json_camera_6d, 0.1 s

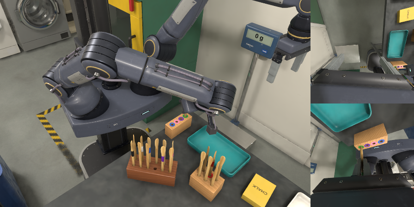R 111 5 841, -26 10 96, -93 24 -28, 6. L 408 -98 767, 0 75 66, -85 34 -39, 110. Camera 666, 0 -75 -66
{"right": {"position": [0.111, 0.005, 0.841], "rotation": [0.258, 0.966, -0.027, -0.929, 0.240, -0.280], "gripper": 0.006}, "left": {"position": [0.408, -0.098, 0.767], "rotation": [0.520, 0.566, -0.640, -0.854, 0.342, -0.392], "gripper": 0.110}}

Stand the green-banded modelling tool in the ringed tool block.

{"right": {"position": [0.112, 0.007, 0.842], "rotation": [0.258, 0.966, -0.028, -0.929, 0.240, -0.280], "gripper": 0.000}, "left": {"position": [0.408, -0.098, 0.767], "rotation": [0.520, 0.565, -0.640, -0.854, 0.343, -0.391], "gripper": 0.110}}
